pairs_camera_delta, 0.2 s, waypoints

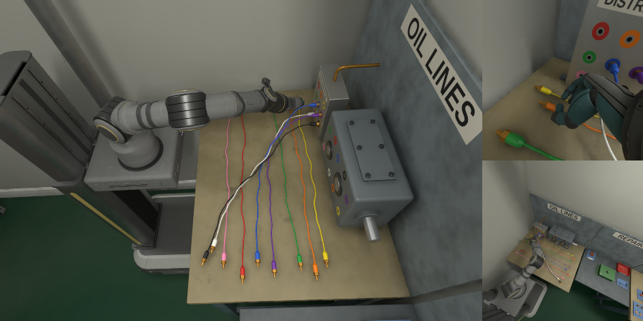R 189 -207 1046, 6 -1 100, 100 -4 -6, 4, tips 15 27 89, 15 51 90, 5 37 61. Base. Camera 810, -7 -54 -84

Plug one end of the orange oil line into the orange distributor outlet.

position x=-1 y=-1 z=+24 rotation rx=+0.1 ry=+0.1 rz=+0.0 grip=-1 thumb thumb_x=+0 thumb_y=-1 thumb_z=+1 index index_x=-1 index_y=-1 index_z=+1 middle middle_x=+0 middle_y=+0 middle_z=+0 | base forward=+0 left=+0 turn_left=+0.0
